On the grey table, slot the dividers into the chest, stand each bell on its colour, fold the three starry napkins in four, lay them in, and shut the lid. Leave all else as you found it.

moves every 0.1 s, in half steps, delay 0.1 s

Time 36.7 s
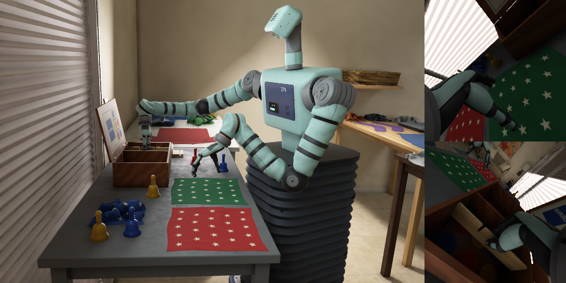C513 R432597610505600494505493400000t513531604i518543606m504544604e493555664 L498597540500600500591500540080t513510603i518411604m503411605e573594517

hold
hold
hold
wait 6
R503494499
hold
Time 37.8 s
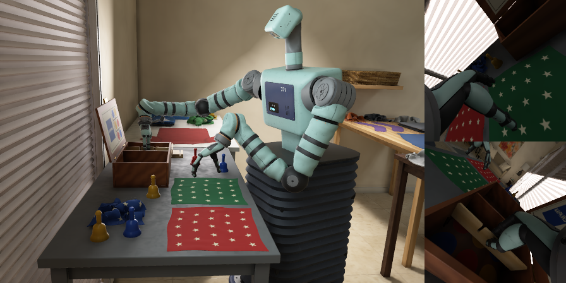C513 R432597610505600494505493400000t513531604i517544606m504544604e493555664 L498597540500600500592500540080t513510603i518411604m503411605e573594517

hold
hold
R504496499
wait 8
R503496499500498500500
R503494499500496500500
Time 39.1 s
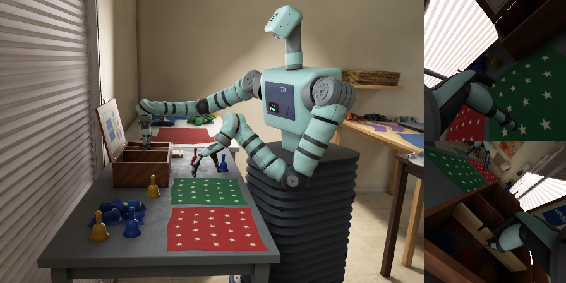C513 R432597610505600494505493400000t513531604i517544606m504544604e493555664 L498597540500600500591500540080t513510603i518411604m503411605e573594517

R503494499502496501500
R503496499502494501500
R502496501502494501500
R503494499502494501500
hold
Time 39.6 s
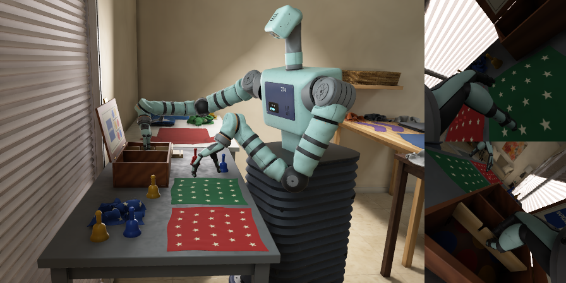C513 R432597610505600495510495401000t513531604i517544606m504544604e491554662 L498597540500600500592500540080t513510603i518411604m503411605e573594517

R503496499500498500500
hold
hold
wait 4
R504498499
hold
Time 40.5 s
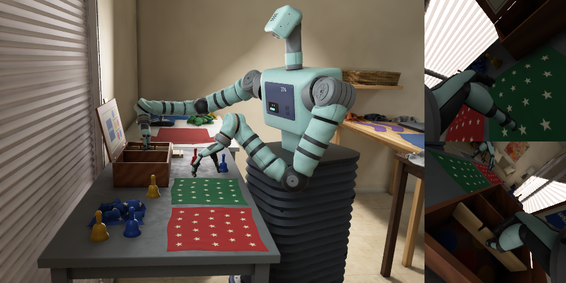C513 R432597610506600495511495401000t513531604i517544606m504544604e491554662 L498597540500600500591500540080t513510603i518411604m503411605e573594517

R503500499499498502500
R503502499
R503502499
R503500499
R504500499
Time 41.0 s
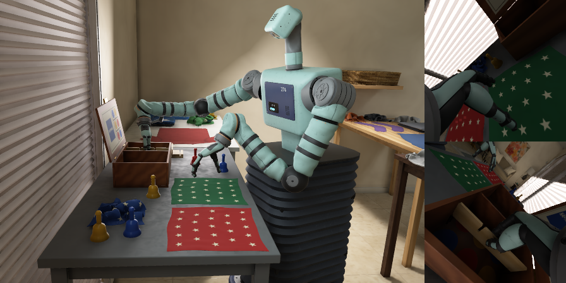C513 R432598610505600495512495401000t513531604i517544606m504544604e491555662 L498597540500600500591500540080t513510603i518411604m503411605e573594517

hold
R502498501
hold
R503496499
hold
hold
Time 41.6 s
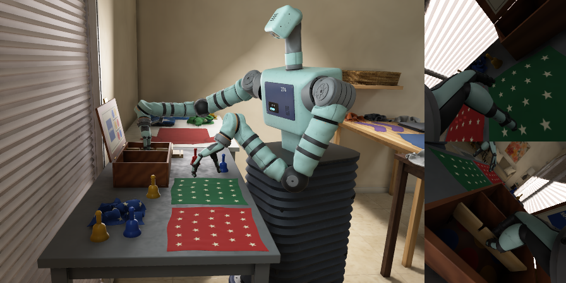C513 R432599610505600495512495401000t513531604i517544606m504544604e491555662 L498597540500600500591500540080t513510603i518411604m503411605e573594517

hold
R503498499
R503500499
R503504499
R502506501
R504506501
R504506499500500500500
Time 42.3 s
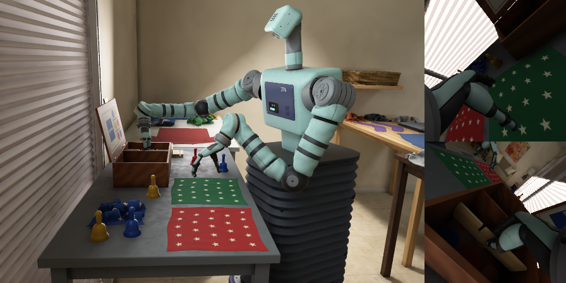C513 R432601610505600495512495401000t513531604i517544606m504544604e492556661 L498597540500600500591500540080t513510603i518411604m503411605e573594517

R503506499
R503508499
R503508499
R503506499
R503506499
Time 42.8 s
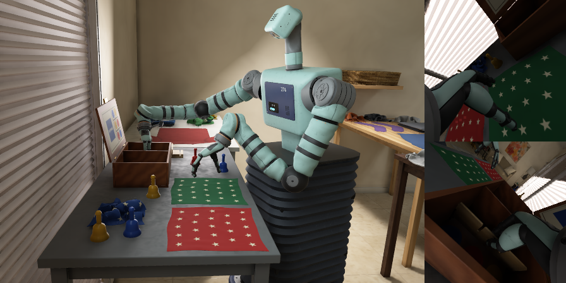C513 R432604610505600495512494401000t513531604i517544606m504544604e492557660 L498597540500600500591500540080t513510603i518411604m503411605e573594517

R503506499
R503506499
R503508499
R502506501
R502504501
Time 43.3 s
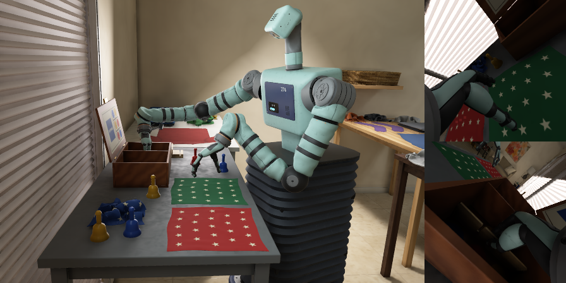C513 R432607610505600495512494401000t513531604i517544606m504544604e492559659 L498597540500600500591500540080t513510603i518411604m503411605e573594517

R503502499
hold
R504500499
hold
R503500499501500498500
hold
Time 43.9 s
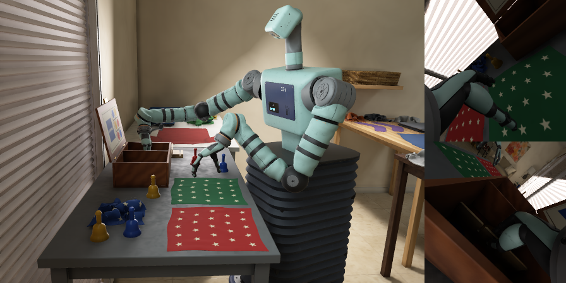C513 R432607610505600495512494401000t513532604i517544606m504544604e492559659 L498597540500600500591500540080t513510603i518411604m503411605e573594517

hold
Rt500508498i500495499m500497499
R504498499t500503499i500498499m500499499
Rt500499500i500501500m500501500
R502498501t500499500i500502500
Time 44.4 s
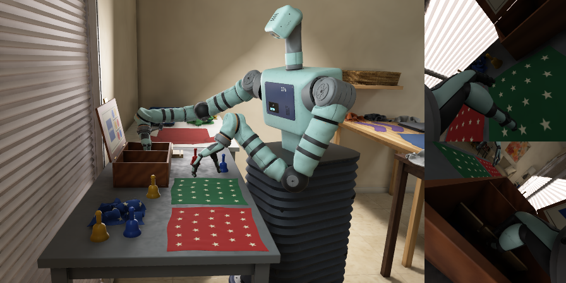C513 R432607610506600495512494401000t512530605i517543606m504544604e492559658 L498598540500600500591500540080t513510603i518411604m503411605e573594517

Rt500499500i500506501m500502500
Rt500498499i500505500m500503500
Rt500495499i500511500m500506500
Rt500491500i500513498m500511501
Rt500493500i500513498
Ri500507499
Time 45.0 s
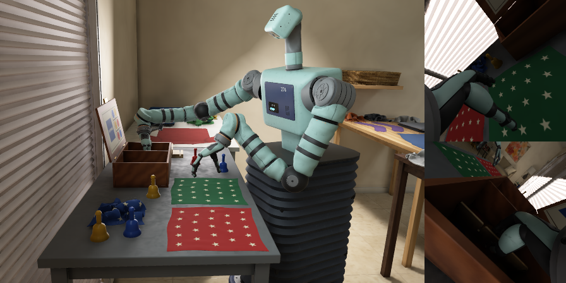C513 R432608610506600495512494401018t512523604i517554605m504553605e492559658 L498597540500600500592500540080t513510603i518411604m503411605e573594517

Rt500499500i501502500m499503500
R503486499
R503470499
R504450499
R504428499500502500500
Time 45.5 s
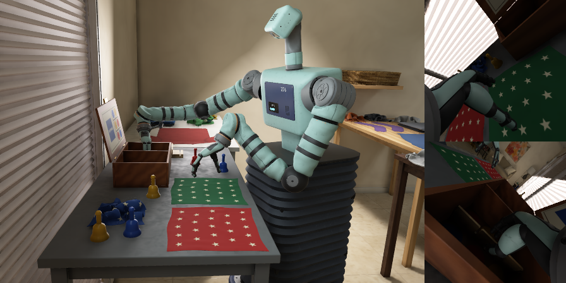C513 R432602610506600495512495401024t512521604i518558605m503557605e491557660 L498597540500600500592500540080t513510603i518411604m503411605e573594517

R506420502501510503500
R509426505505520506500
R515436513506528506500
R521448527506532506500
R520464531505532504500
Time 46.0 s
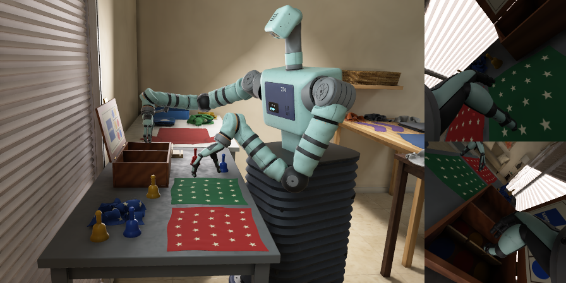C513 R434584614500600499492499400024t512521604i518558605m503557605e496548673 L498597540500600500592500540080t513510603i518411604m503411605e573594517

R516482524502532501500e527494534
R511494524500532500500e530500530
R513500533500532500500e535492536
R519500539500532500500
R520500542500532500500
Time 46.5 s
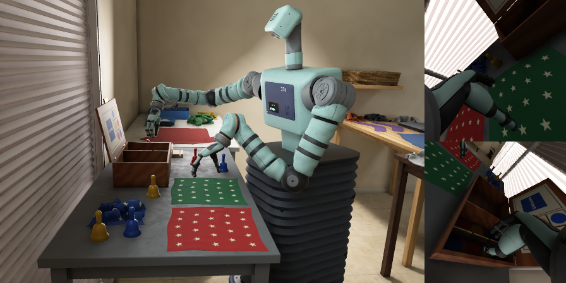C513 R437582622500600500464500407024t512521604i518558605m503557605e503546682 L498598540500600500592500540080t513510603i518411604m503411605e573594517

R520500544500532500500
R520500542500534500500
R519498539500532500500
R519500541500532500500
R519500541500532500500
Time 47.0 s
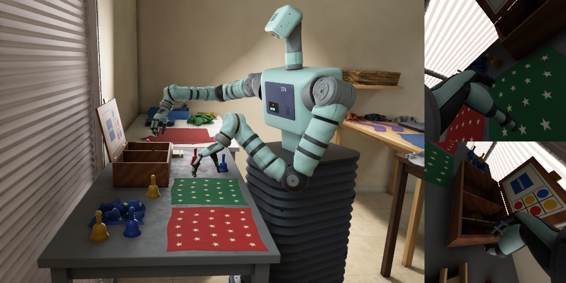C513 R443583635500600500434500425024t512521604i518558605m503557605e518539694 L498597540500600500592500540080t513510603i518411604m503411605e573594517

R519498541500532500500
R519498539500532500500
R519500539500532500500
R519500539500532500500
R517500539500532500500
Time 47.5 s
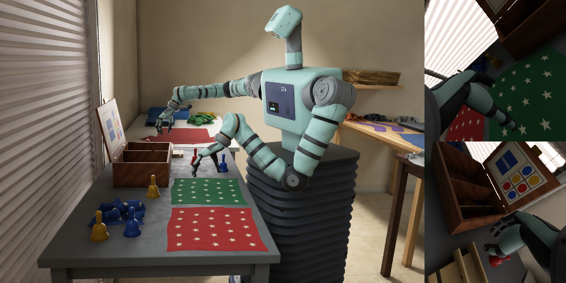C513 R447584646500600499414499449024t512521604i518558605m503557605e528535700 L498597540500600500592500540080t513510603i518411604m503411605e573594517

R515500534502534501500e527506508
R513500525502534501500
R513510527500530500500
R517526541500526500500
R517540545500522500500
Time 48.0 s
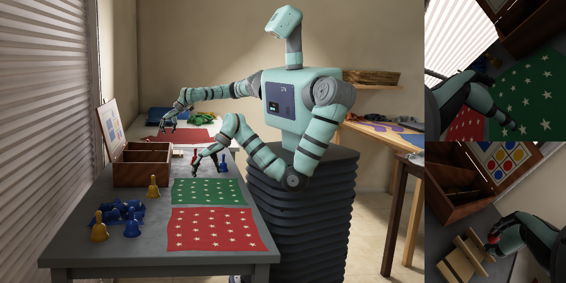C513 R450586655499600500403499474024t512521604i518558605m503557605e534536701 L498598540500600500592500540080t513510603i518411604m503411605e573594517

R513552538500520500500
R509548526502516501500
R505534516502512501500
R504518508500508500500
hold
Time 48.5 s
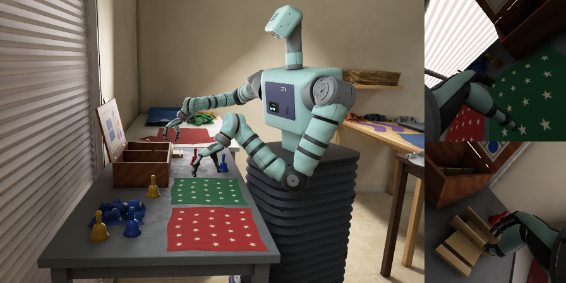C513 R453599663499600499400499490024t512521604i518558605m503557605e541545701 L498597540500600500591500540080t513510603i518411604m503411605e573594517

hold
hold
R502502501t500504500i500497500m500496500
R502510501
R502518501503500499500i500497500
R500524500t500503500i500499500m501500500
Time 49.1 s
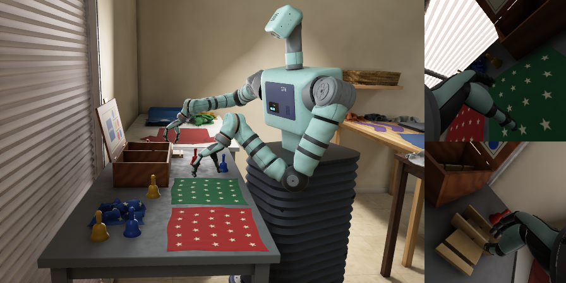C513 R453600663499600500400499490019t512524604i518556605m503555605e541546700 L498597540500600500592500540080t513510603i518411604m503411605e573594517

R500524500t501507498i499497499m500498499
R503520499t500499500i500501500m500500501
R503512499t500503499i500498500m500498500
R502508501t500507498i500495499m500497499
Rt500498501i500500501m500501500
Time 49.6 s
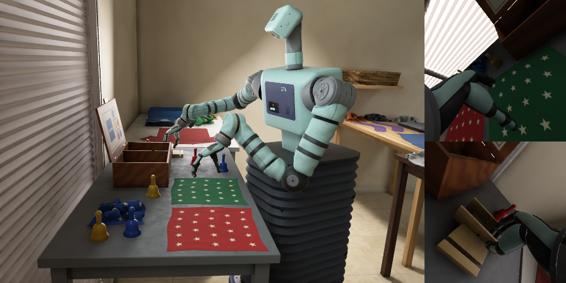C513 R452607664500600501400500491014t513527604i518554605m503553605e541550699 L498597540500600500592500540080t513510603i518411604m503411605e573594517

Ri500501501
R503496499m500502501
hold
Rt500501500i500499500
Rt501509498i500496500m500495499
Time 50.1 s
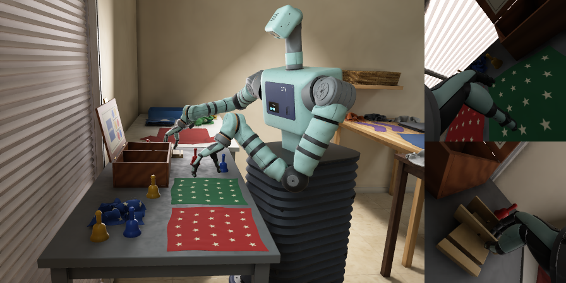C513 R452608664500600501400500490015t513526605i518553605m503554605e541551699 L498597540500600500591500540080t513510603i518411604m503411605e573594517

hold
Rt501509498i500495499m500495499
Rt501508498i500494498m500495498
Rt501507498i500494498m500495498
Rt500508498m500495498
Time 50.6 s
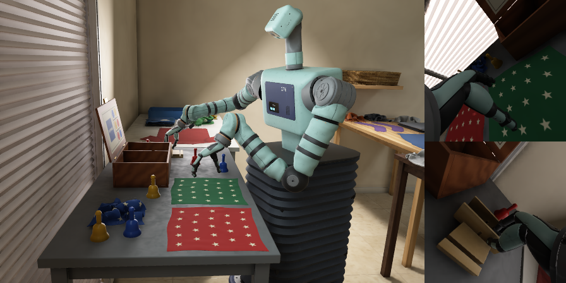C513 R452608664500600501400500490001t514534603i518548605m503548604e541551699 L498597540500600500592500540080t513510603i518411604m503411605e573594517

hold
Ri500496499m501495498
hold
hold
R503480499i499495499m500494498
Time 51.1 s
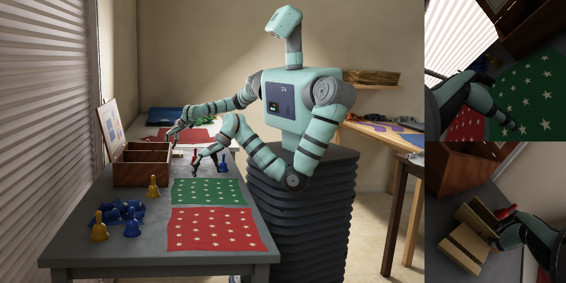C513 R452608664500600501400500490000t514535604i518547605m504548604e541550699 L498597540500600500592500540080t513510603i518411604m503411605e573594517

R503460499
R502440494
R499424491
R494416486
R491418476
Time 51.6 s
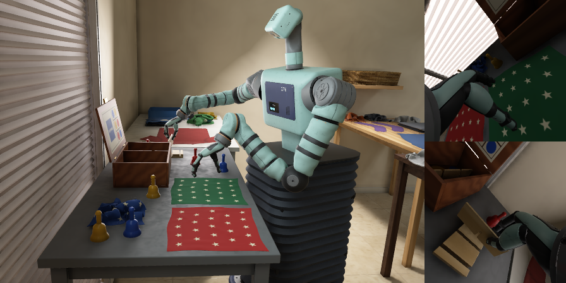C513 R452591662500600501400500491000t514534604i518547606m504546604e538540702 L498597540500600500591500540080t513510603i518411604m503411605e573594517

R482426463
R473438452
R465462439
R459482429e423474472
R457492428500502500500e425496466
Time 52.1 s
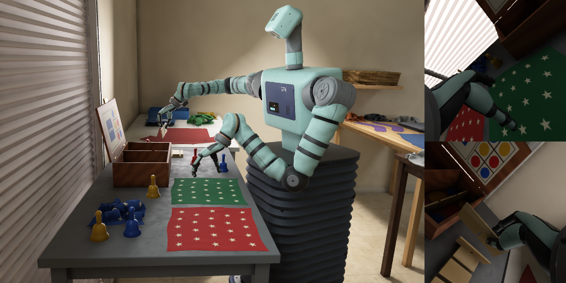C513 R444579649500600501400500491000t514534604i518547606m504546604e527530700 L498597540500600500591500540080t513510603i518411604m503411605e573594517

R457496430e430522462
R455496428
R457498424497500501500
R457498424
R458498426499502502500
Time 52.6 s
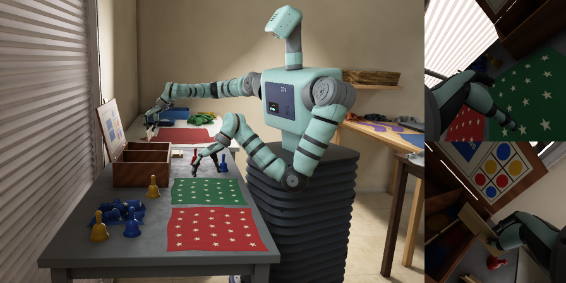C513 R431579630501600501400501492000t514534604i518547606m504546604e507536688 L498597540500600500592500540080t513510603i518411604m503411605e573594517

R464500434
R471504445
R485512468
R497518491
R503510499
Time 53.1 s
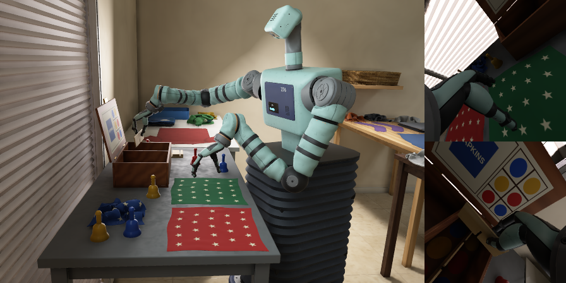C513 R423582616500600501400501493000t514534604i518547606m504546604e495545674 L498598540500600500592500540080t513510603i518411604m503411605e573594517

hold
hold
hold
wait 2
R504496501499498502500
R504496501497496503500
